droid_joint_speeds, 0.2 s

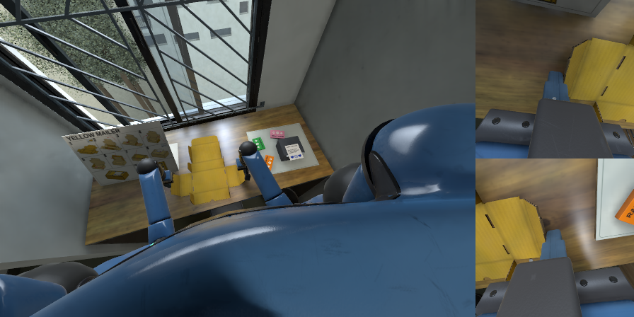R joints -9 -6 105 0 -99 16, 396 -163 48, 0 1 -100, -11 -99 -1, 0. L joints 4 1 97 0 -99 -10, 442 238 48, 0 0 -100, -12 -99 0, 0. Torso joints 709. Base. Camera 90 -20 864, 42 -14 -89, -31 -95 0

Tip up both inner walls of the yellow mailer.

[0.24, 0.12, 0.08, 0.03, -0.34, -0.23, 0.60, 0.26, -0.31, 0.54, 0.08, 0.12, -0.25, 0.60, 0.001, 0.000, 0.000, 0.00]
